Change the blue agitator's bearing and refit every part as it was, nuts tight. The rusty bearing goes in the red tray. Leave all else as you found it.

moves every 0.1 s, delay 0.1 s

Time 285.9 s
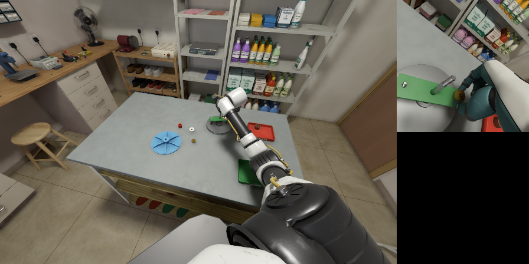C547 R545631409499600500534500594007t514531624i517563625m507544568r490540560l479540555e560605310 E467545

R499497499499558499500
R499497499499556499500m500500497r500501498l500501498
R499497498500543499500
R499497498500522499500m500501497r499501499l500501498
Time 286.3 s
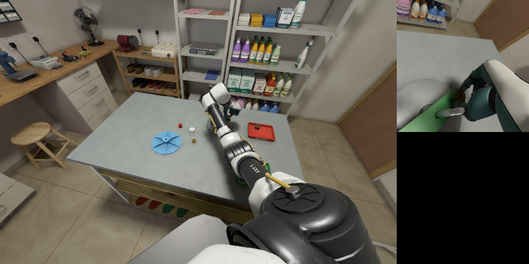C547 R545631409500600500590500543007t514531624i515563625m507544565r490540558l479540553e537601318 E467545

hold
Rt504518494r500501499l500501499
hold
Rt503514496i502489497
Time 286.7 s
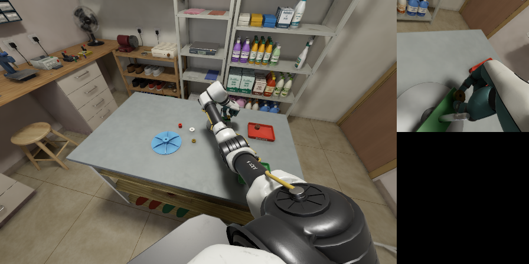C547 R545631409500600500595500532008t515531624i515563625m507545563r490541557l478541551e531598321 E467545

R500497499500497500500t500505499i500496499
R501497499500491500500t499499500i500501500r499499500
R501497499500480500500t499496500i500503500
R501497499500468500500t500496500i500504500
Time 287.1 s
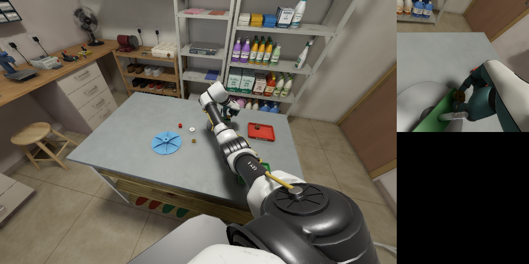C547 R545631409500600500592500540010t515529625i515564625m507545563r490541557l478542551e533599320 E467545

R501498499500455500500i500503500
R501498499500447500500i500501500
R500497499500443501500i500499500
R499497499500442501500t500499500m500500501r500500501l500499501
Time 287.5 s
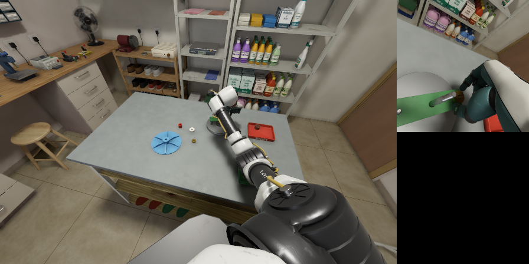C547 R546630409501600500550500587015t515526625i515567625m507545563r490541557l478542551e548605313 E467545

R498498499500443501500i500501500m500499505r500500504l501498503
R498498498500444501500m500499506l500499504
R499498499500449501500m500500506r500500506l501499503
R499498499500454501500m499500504
